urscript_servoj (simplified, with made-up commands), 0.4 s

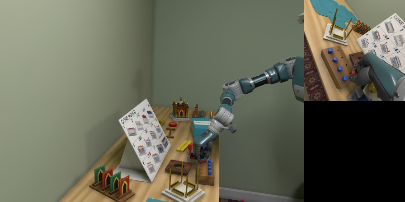R joints 66 10 -91 77 -146 59 -116, 592 129 58, 0 0 -100, 95 31 0, 4, tips 15 33 125, 16 59 126, 6 44 74, -10 40 66, -22 39 59. Torso joints 761. Base. Camera 877 1297 617, -4 -97 -24, -100 3 3
servoj([1.1439, 0.1745, -1.5968, 1.3466, -2.5507, 1.0296, -2.0203])
rq_move(245)
set_thumb([0.015, 0.033, 0.125])
set_index([0.016, 0.059, 0.126])
set_middle([0.006, 0.044, 0.074])
set_ring([-0.010, 0.040, 0.066])
set_little([-0.022, 0.039, 0.059])
set_torso([0.761])
set_base([0.000, 0.000, 0.0000])

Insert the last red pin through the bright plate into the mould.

servoj([1.1624, 0.1822, -1.5895, 1.3703, -2.5339, 1.0510, -2.0232])
rq_move(255)
set_thumb([0.015, 0.041, 0.122])
set_index([0.016, 0.052, 0.123])
set_middle([0.007, 0.044, 0.069])
set_ring([-0.010, 0.040, 0.060])
set_little([-0.020, 0.039, 0.056])
set_base([0.000, 0.000, -0.0001])
